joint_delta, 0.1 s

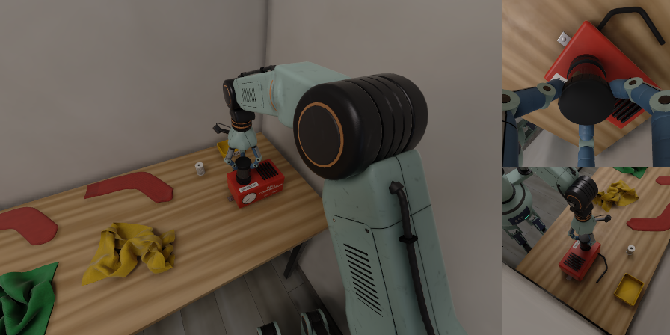R joints -11 26 77 -2 67 79, 537 107 180, 0 0 -100, 39 -92 0, 49, tips 0 -33 146, 28 18 146, -27 16 146. Torso joints 208. Camera 55 192 657, 68 -16 -72, -23 -97 0

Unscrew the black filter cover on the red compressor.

R500499500500500287485t500531486i463478477m537479476
